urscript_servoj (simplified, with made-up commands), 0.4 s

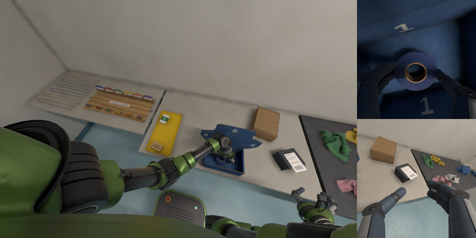R joints 82 -18 139 54 -113 17, 295 -506 1081, 72 -50 -47, -27 -84 47, 42, tips 0 -30 146, 12 29 147, -12 29 147. L joints -42 21 67 37 -71 104, 450 -194 835, 6 -2 -100, -33 -94 0, 74, tips 0 45 145, 12 -45 147, -12 -47 147. Torso joints 703. Base. Head 15 55. Camera 102 17 1698, 55 15 -82, 26 -97 0
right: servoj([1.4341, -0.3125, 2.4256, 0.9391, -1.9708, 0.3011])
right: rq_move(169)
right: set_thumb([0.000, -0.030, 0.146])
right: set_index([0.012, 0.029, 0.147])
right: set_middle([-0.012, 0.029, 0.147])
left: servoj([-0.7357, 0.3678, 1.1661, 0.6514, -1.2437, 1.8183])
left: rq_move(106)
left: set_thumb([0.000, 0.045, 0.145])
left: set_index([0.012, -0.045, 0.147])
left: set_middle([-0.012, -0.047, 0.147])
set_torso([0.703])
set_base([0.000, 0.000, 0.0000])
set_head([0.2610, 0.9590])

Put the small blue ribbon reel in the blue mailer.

right: servoj([1.4329, -0.3120, 2.4251, 0.9387, -1.9701, 0.3016])
right: rq_move(168)
right: set_thumb([0.000, -0.031, 0.146])
right: set_index([0.012, 0.030, 0.147])
right: set_middle([-0.012, 0.029, 0.146])
left: servoj([-0.7341, 0.3742, 1.1104, 0.6637, -1.2020, 1.7827])
left: rq_move(137)
left: set_thumb([0.000, 0.035, 0.145])
left: set_index([0.012, -0.037, 0.146])
left: set_middle([-0.012, -0.039, 0.147])
set_base([0.000, 0.000, 0.0002])
set_head([0.2637, 0.9602])
